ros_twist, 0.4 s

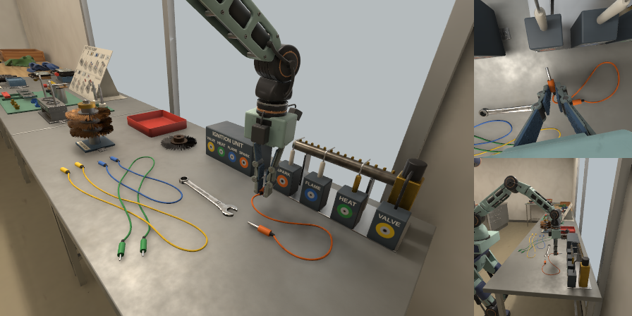R 604 -2 62, 0 -1 -100, 15 -99 1, 13. Base. Camera 182 -295 390, 66 60 -45, 69 -72 5

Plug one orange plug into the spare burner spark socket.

twist: {linear: {x: 0.030, y: 0.010, z: -0.011}, angular: {x: 0.00, y: 0.00, z: -0.31}}
gripper: {position: 0.000}
cmd_vel: {linear: {x: 0.000, y: 0.000}, angular: {z: 0.000}}
